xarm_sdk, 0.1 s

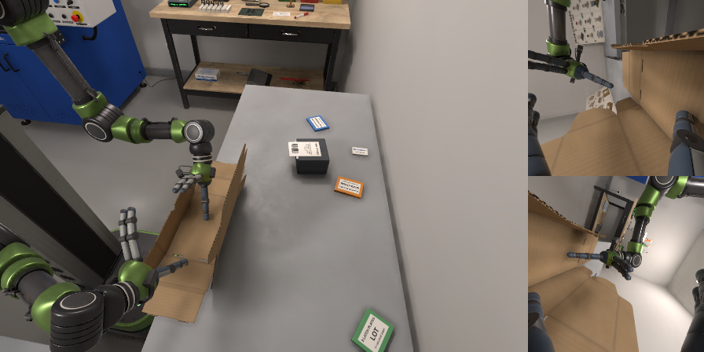R 501 -138 171, -5 99 -12, -46 9 88, 126, tips 0 -103 127, 12 101 129, -12 101 129. L 527 -5 100, 8 -97 -23, 15 25 -96, 126, tips 0 90 138, 12 -101 129, -12 -101 129. Base. Camera 803 -412 753, -11 65 -75, 99 17 0
right.set_servo_cartesian([501.0, -138.4, 170.9, 98.0, 26.9, -173.6])
right.set_gripper_position(850)
right.move_thumb(0.0, -103.4, 126.8)
right.move_index(11.5, 101.2, 129.3)
right.move_middle(-11.5, 101.2, 129.3)
left.set_servo_cartesian([526.8, -5.1, 100.0, -103.8, 9.7, -177.4])
left.set_gripper_position(850)
left.move_thumb(0.0, 89.9, 138.1)
left.move_index(11.5, -101.2, 129.3)
left.move_middle(-11.5, -101.2, 129.3)
base.move(0.0, 0.0, 0.0)

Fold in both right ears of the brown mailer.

right.set_servo_cartesian([507.6, -165.6, 152.3, 104.9, 31.8, -160.2])
right.move_index(11.5, 102.4, 128.2)
right.move_middle(-11.5, 102.4, 128.2)
left.set_servo_cartesian([524.5, -6.8, 91.6, -102.2, 8.8, -177.3])
left.move_thumb(0.0, 110.2, 116.9)
left.move_index(11.5, -102.6, 128.0)
left.move_middle(-11.5, -102.6, 128.0)
base.move(0.1, 0.0, 0.0)
